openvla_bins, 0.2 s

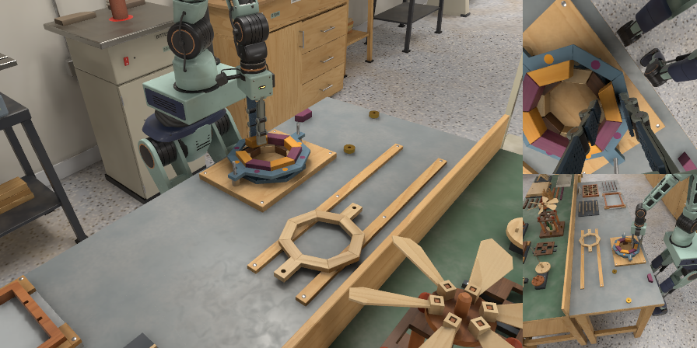R -10 -110 1203, 5 82 57, -42 -50 76, 34. Base. Camera 662, -5 -82 -56

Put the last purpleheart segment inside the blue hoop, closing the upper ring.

129 123 127 128 128 128 63 128 128 128
